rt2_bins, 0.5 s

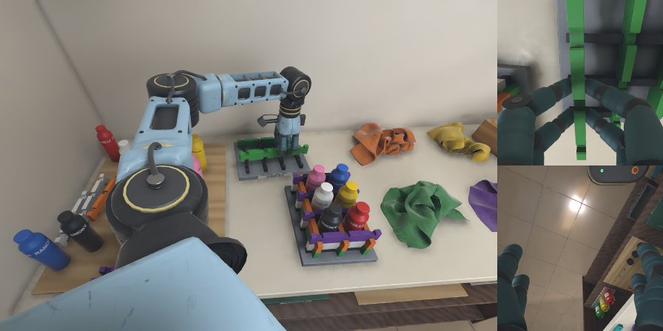R 379 -285 1163, 0 0 -100, 0 100 0, 112, tips 19 -66 131, 19 66 131, -19 66 131, -19 -66 131. L 453 510 977, 0 -1 -100, 34 94 -1, 5, tips 19 9 130, 19 -12 130, -19 -10 131, -19 11 130. Base. Head 62 45. Camera 92 73 1454, 33 63 -70, 88 -47 0

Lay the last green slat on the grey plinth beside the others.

0 128 128 128 128 128 128 0 128 128 128 128 128 128 128 128 128 128 128 128 128 128 116 129 129 127 255 128 129 129 128 129 128 128 128 128 128 128 128 128 128 128 128 128
